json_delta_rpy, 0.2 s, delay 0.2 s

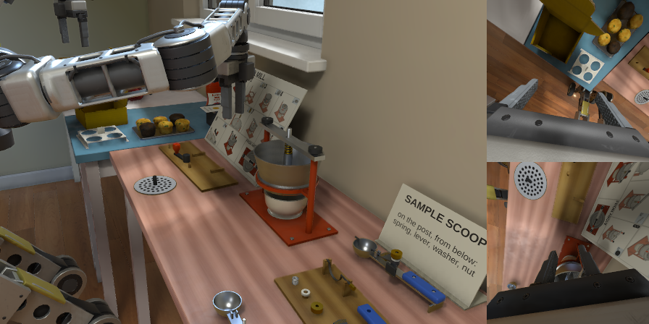R 500 -237 207, 0 0 -100, 95 32 0, 40. L 380 420 300, 0 0 -100, 16 -99 0, 110. Base. Camera -92 -1003 494, 58 71 -39, 78 -63 1

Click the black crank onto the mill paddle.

{"right": {"position": {"x": 0.4, "y": 44.4, "z": -15.0}, "rotation": {"roll": 0.2, "pitch": -0.2, "yaw": 10.0}}}
